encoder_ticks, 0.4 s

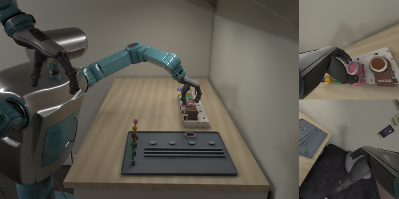R joints 170 60 -80 101 106 -114 45, 444 -314 360, 0 0 -100, 100 0 0, 96, tips 15 -12 123, 21 106 124, 4 106 125. L joints 146 57 -117 100 70 -86 87, 645 393 86, 0 0 -100, -68 -73 0, 52, tips 15 -13 124, 24 -80 125, 6 -80 125. Torso joints 59. Base. Camera 880 -840 566, -32 88 -36, 94 34 0
3981,2731,1137,3197,3251,751,2562,96,15,-12,123,21,106,124,4,106,125,3706,2696,722,3182,2844,1074,3042,52,15,-13,124,24,-80,125,6,-80,125,59,0,0,2048

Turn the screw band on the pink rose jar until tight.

3981,2731,1137,3197,3251,751,2562,96,15,-12,123,21,106,124,4,106,125,3635,2500,727,2924,2975,815,3462,51,15,-15,124,24,-79,125,6,-80,125,59,0,0,2048
